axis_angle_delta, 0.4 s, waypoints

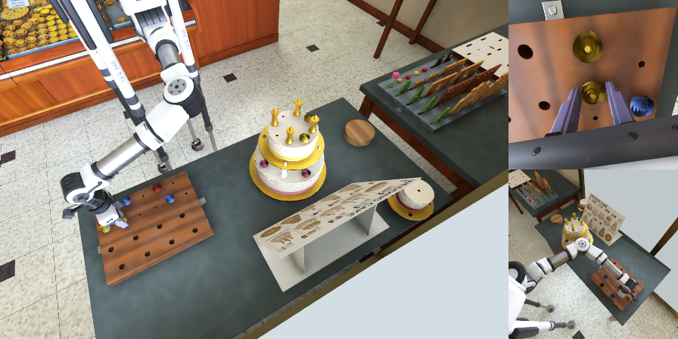R 565 -455 52, 0 2 -100, -99 12 0, 35. Base. Camera 1110 -323 825, -42 35 -84, 68 73 -3

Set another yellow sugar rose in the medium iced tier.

position: 0.0 0.0 -0.3; rotation: -0.83 -0.54 -0.14 0.2; gripper: 2.9
base: 0.0 0.0 0.0
